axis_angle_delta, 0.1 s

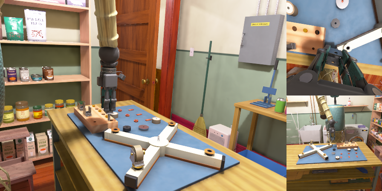R 579 -81 163, 0 1 -100, -14 -99 -1, 35. Base. Camera 205 -921 449, 54 81 -25, 84 -54 5

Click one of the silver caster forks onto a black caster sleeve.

position: 0.8 -3.5 -0.9; rotation: -0.16 -0.10 -0.98 2.5; gripper: 0.0
base: 0.0 0.0 0.0
